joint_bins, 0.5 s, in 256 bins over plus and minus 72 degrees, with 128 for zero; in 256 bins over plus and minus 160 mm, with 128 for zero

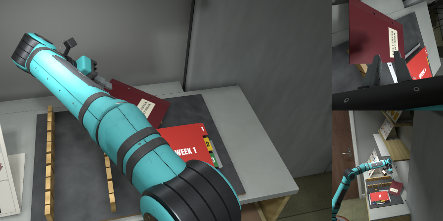R joints 15 29 69 -43 95 -145, 834 -357 936, -36 -60 -71, -61 -42 67, 24. Base. Camera 294 137 1572, 38 -59 -71, -81 -58 5

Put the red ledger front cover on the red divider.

123 137 129 105 127 115 56 128 128 128
